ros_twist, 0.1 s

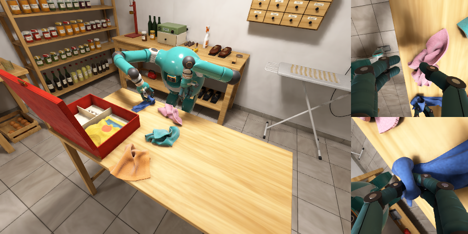R 455 -4 37, -35 27 -90, 71 -55 -44, 1, tips 0 -10 144, 12 9 146, -12 8 145. L 443 273 139, -1 -1 -100, 99 -17 -1, 35, tips 0 27 145, 12 -25 147, -12 -26 147. Base. Camera 1271 660 714, -68 -37 -63, -51 86 5

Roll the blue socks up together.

right_twist: {linear: {x: -0.007, y: 0.003, z: -0.009}, angular: {x: -0.12, y: -0.23, z: 0.04}}
right_gripper: {position: 0.000}
right_thumb: {thumb_x: 0.000, thumb_y: 0.000, thumb_z: 0.000}
right_index: {index_x: 0.000, index_y: 0.000, index_z: 0.000}
right_middle: {middle_x: 0.000, middle_y: 0.000, middle_z: 0.000}
left_twist: {linear: {x: 0.000, y: 0.000, z: 0.000}, angular: {x: 0.00, y: 0.00, z: 0.00}}
left_gripper: {position: 0.035}
left_thumb: {thumb_x: 0.000, thumb_y: 0.000, thumb_z: 0.000}
left_index: {index_x: 0.000, index_y: 0.000, index_z: 0.000}
left_middle: {middle_x: 0.000, middle_y: 0.000, middle_z: 0.000}
cmd_vel: {linear: {x: 0.000, y: 0.000}, angular: {z: 0.00}}
